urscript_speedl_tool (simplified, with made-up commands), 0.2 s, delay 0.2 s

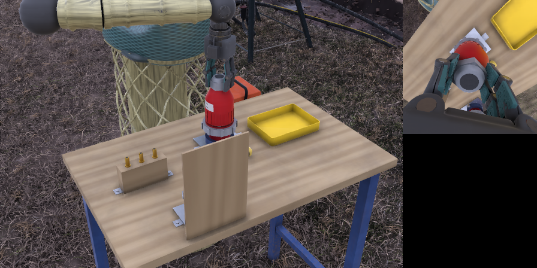R 42 690 1356, -1 100 0, 87 1 -50, 50. Base. Camera 913, -1 54 84, 100 2 0

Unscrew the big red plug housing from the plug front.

speedl(in_tool([-0.004, -0.003, -0.001, 0.00, -0.01, -1.90]), a=5)
rq_move(164)
set_base([0.000, 0.000, 0.00])
